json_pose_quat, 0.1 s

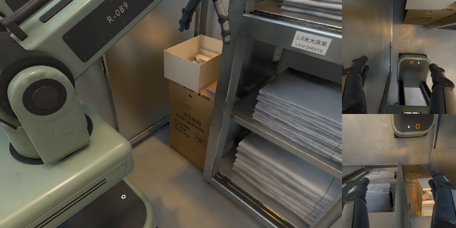R 496 -174 921, 0 0 -100, 0 100 0, 126, tips 0 -75 146, 12 74 147, -12 74 147. L 482 238 867, 0 0 -100, 0 -100 0, 126, tips 0 75 145, 12 -74 147, -12 -74 147. Camera -1 -551 1133, 54 55 -64, 71 -70 0
{"right": {"position": [0.496, -0.174, 0.921], "rotation": [0.000, 0.000, 1.000, 0.000], "gripper": 0.126, "thumb": [0.000, -0.075, 0.146], "index": [0.012, 0.074, 0.147], "middle": [-0.012, 0.074, 0.147]}, "left": {"position": [0.482, 0.238, 0.867], "rotation": [0.000, 1.000, 0.000, 0.000], "gripper": 0.126, "thumb": [0.000, 0.075, 0.145], "index": [0.012, -0.074, 0.147], "middle": [-0.012, -0.074, 0.147]}}

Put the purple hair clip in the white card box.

{"right": {"position": [0.496, -0.174, 0.922], "thumb": [0.000, -0.074, 0.146], "index": [0.012, 0.073, 0.147], "middle": [-0.012, 0.073, 0.147]}}
